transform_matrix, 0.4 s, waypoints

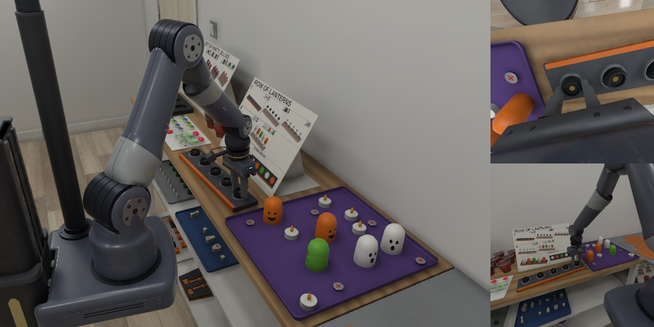R 410 246 44, 5 2 -100, -34 94 0, 37. Base. Camera 108 -792 738, 26 84 -48, 96 -28 2
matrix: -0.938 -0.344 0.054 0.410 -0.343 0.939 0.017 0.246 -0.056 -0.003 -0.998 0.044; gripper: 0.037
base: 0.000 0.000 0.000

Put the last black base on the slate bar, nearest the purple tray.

matrix: -0.938 -0.343 0.050 0.409 -0.343 0.939 0.019 0.246 -0.053 0.001 -0.999 0.040; gripper: 0.029
